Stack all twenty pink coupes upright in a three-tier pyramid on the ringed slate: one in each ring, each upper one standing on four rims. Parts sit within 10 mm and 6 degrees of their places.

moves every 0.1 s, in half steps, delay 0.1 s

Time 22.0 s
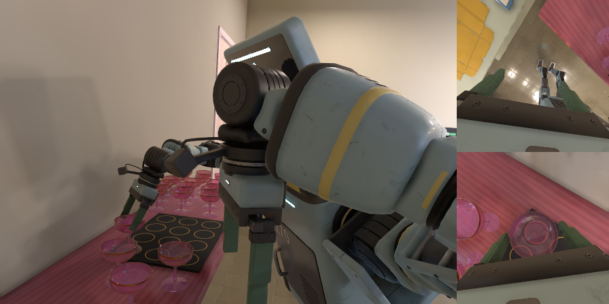C508 R426588474461589476447500585101e486545553 L506548339500600500478500598110e562521292

R517460511
R522450513
R522446513
R519456512
R513470508
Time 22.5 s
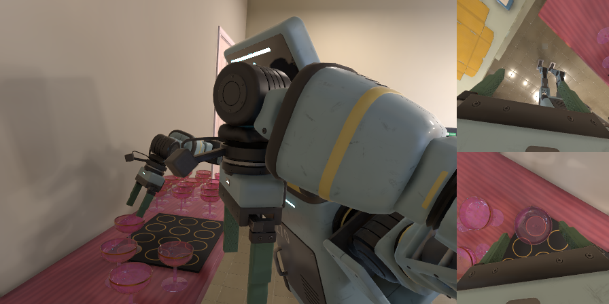C508 R432576477461589476447500585101e490541556 L506548339500600500478500598110e562521292

R506484504
hold
hold
hold
B497498500
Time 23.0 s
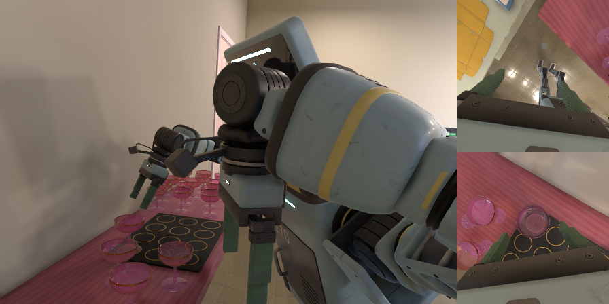C508 R433573478461589476447500585101e490541557 L506548339500600500478500598110e562521292

B488491499
B477483499
B468477498
B465474498
B467476498
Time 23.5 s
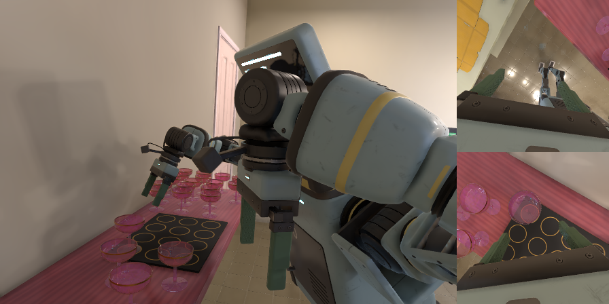C508 R444573491461589476448500585101e501541569 L517548351499600500479500598110e571521305

B475482499
R495502493502500499500 B487490499
hold
R494502494
hold
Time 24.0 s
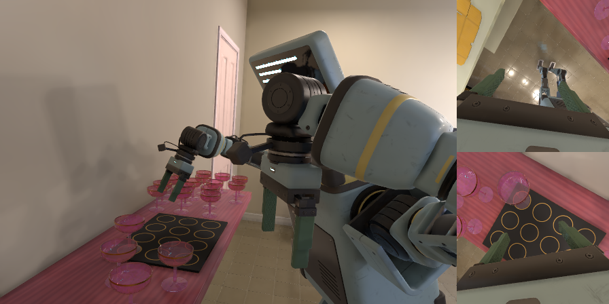C508 R449573498461589477448500585101e507541576 L522548358500600500479500598110e577521311

hold
hold
hold
hold
hold
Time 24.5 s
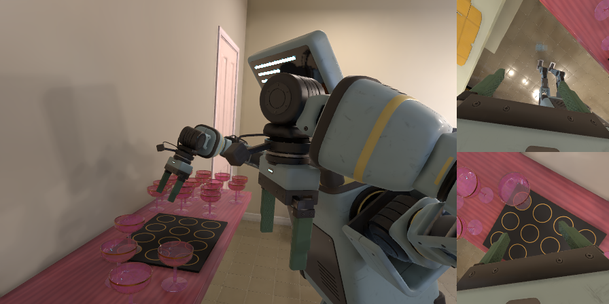C508 R449573498461589477448500586101e507541575 L522548358500600500479500598110e576521311

hold
R499500498
R498502488
R494504472
R487508445
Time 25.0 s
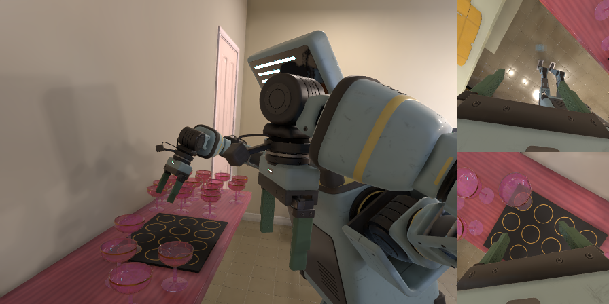C508 R449573495461589477448500586101e505541574 L522548358500600500479500598110e576521311

R482512421
R479514406
R478516397e438492416
R478516393e443492412
R476514394e450494408
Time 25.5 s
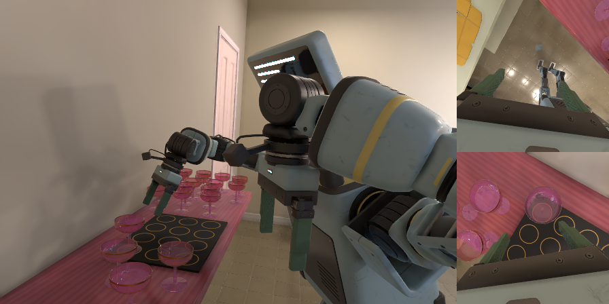C508 R443577469462589477448500586101e489539553 L522548358500600500479500598110e576521311

R477514396e458496407
R478516397e463500405
R480516403e471504408
R481512413499498503500e479504418
R486506439499498503500e488502445
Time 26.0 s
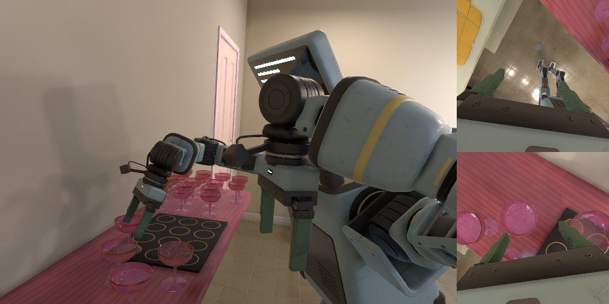C508 R436581442461589476448500585101e479539527 L522548358499600500479500598110e576521311

R492508465e493502464
R496500484
hold
hold
hold
hold
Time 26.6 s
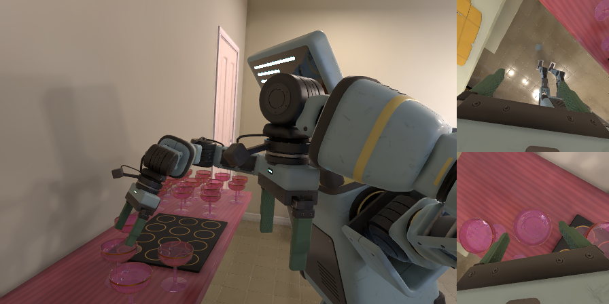C508 R435582437461589476447500585101e478539523 L522548358500600500479500598110e576521311

R494514494
R490528489
R488534490
R488530491
R491524493
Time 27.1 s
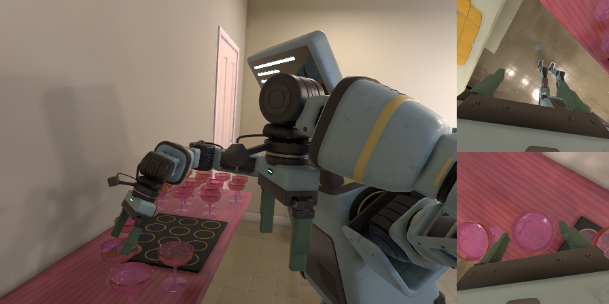C508 R433588435461589476447500585101e478543520 L522548358500600500479500598110e576521311

R494512496500500500481
R497506499
R497504499
hold
hold
R500504500500500500493
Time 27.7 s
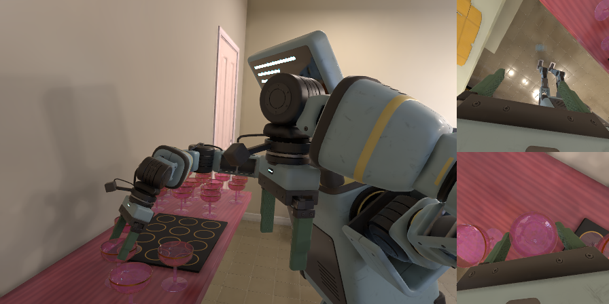C508 R432590434461589476447500585088e477544519 L522548358500600500479500598110e576521311

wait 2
R500490500
R501476504
R507456514
R520448531
R534452552e512472557
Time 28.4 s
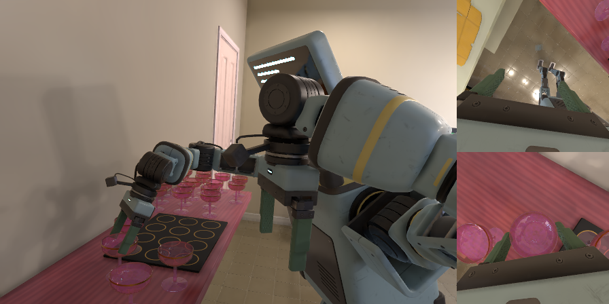C508 R433584436461589476447500585088e478540523 L522548358500600500479500598110e576521311

R545466571e518480579
R548482587e524490589
R548496591e530500594
R542508587e534506588
R534514577
